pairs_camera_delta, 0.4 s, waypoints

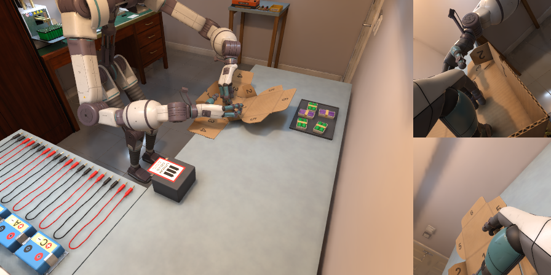R 99 -170 1182, 62 -43 66, 78 46 -43, 118, tips 21 -11 153, 30 127 154, 6 128 155. L 122 -210 1326, 27 81 52, 39 -59 71, 44, tips 21 -25 153, 30 -90 155, 6 -90 155. Base. Camera 1582, -1 -75 -66

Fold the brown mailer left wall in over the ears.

R: position x=-34 y=-15 z=+9 rotation rx=-0.2 ry=-0.1 rz=-0.2 thumb thumb_x=+0 thumb_y=+0 thumb_z=+0 index index_x=+0 index_y=+0 index_z=+0 middle middle_x=+0 middle_y=+0 middle_z=+0 | L: position x=-2 y=+8 z=+8 rotation rx=+1.5 ry=+0.2 rz=-0.3 grip=+4 thumb thumb_x=+0 thumb_y=+0 thumb_z=+0 index index_x=+3 index_y=-6 index_z=+1 middle middle_x=+0 middle_y=+0 middle_z=+0 | base forward=+0 left=+0 turn_left=+0.0
